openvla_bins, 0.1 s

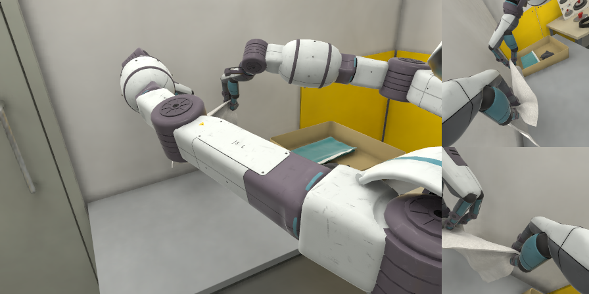R 37 -163 1225, -2 82 58, -43 -53 73, 0, tips 20 46 153, 30 64 155, 6 64 155. L -134 -99 1171, 10 89 44, -79 34 -51, 0, tips 15 -45 153, 29 -63 155, 2 -65 157. Base. Camera 704, -8 -90 -44

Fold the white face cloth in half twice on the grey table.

127 127 130 128 128 128 0 128 128 128 128 128 128 128 128 128 128 128 129 128 128 129 0 128 128 128 128 128 128 128 128 128 128 128 128
